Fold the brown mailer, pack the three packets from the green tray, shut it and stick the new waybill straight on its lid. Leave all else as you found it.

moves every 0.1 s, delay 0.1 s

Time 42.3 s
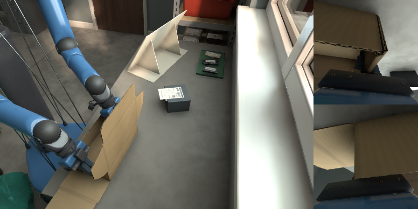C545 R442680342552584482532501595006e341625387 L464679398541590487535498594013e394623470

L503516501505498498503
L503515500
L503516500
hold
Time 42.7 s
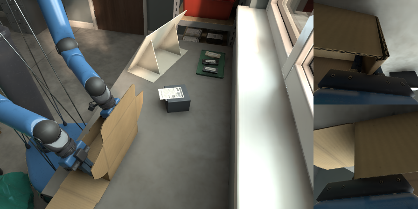C545 R442680342552584482532501595006e341625387 L463681398540591489535496594022e394623469

hold
hold
L503518501
L503520501
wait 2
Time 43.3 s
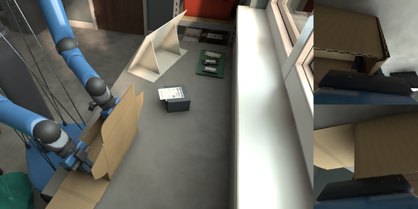C545 R442680342552584482532501595006e341625387 L463681398540591489535496594022e395623469

hold
L503510501
R500508500501500499520 L503503501503498497478
L503502500
hold
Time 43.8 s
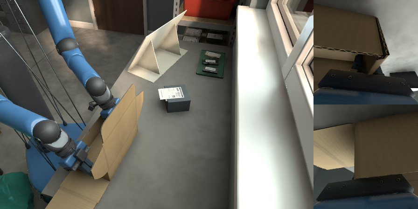C545 R442680342552584482532500595007e341625387 L463681398540591490535495594021e394623469

R500508500500499499500
R500507500
hold
R500503500501500499500
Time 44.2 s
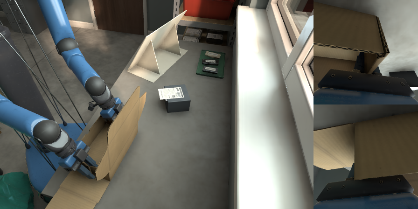C545 R442680342552584482532500595026e341625387 L463680398540591489534496594014e394623469

R500484501507499498500
R500462500513499497497
R499451495516499497500 L502505502
R496454489517499499500 L502505502503499497500
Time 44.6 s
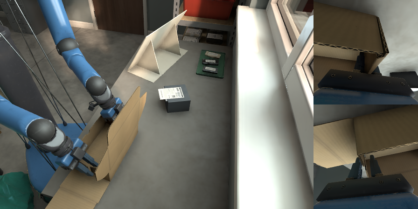C545 R442669342554584494531487594025e342625385 L464680398539591488535497594013e394623469

R493465475517499499490 L502505502500499498500
R491477461517499499483 L502505503496499499500
R489482455517499499500 L502505503493499501500
R488484454516499499495 L502505503491500501500
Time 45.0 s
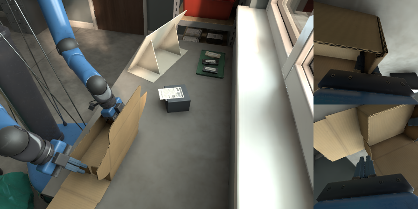C545 R438655329556582516529462588003e351621372 L464680398538591484534502594012e393624472

R486488453512499500500 L502505502490500502500
R485494452507500500500 L502505502490500502500
R485503452503500500500 L502505502490500502500
R485512455 L502505502491499501500
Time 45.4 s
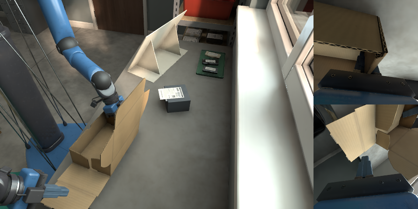C545 R433650310556577529528449581000e355616358 L464680398534590472533516593012e392624475

R489529468 L501505502495499500500
R495542485
R503534506
R509518521
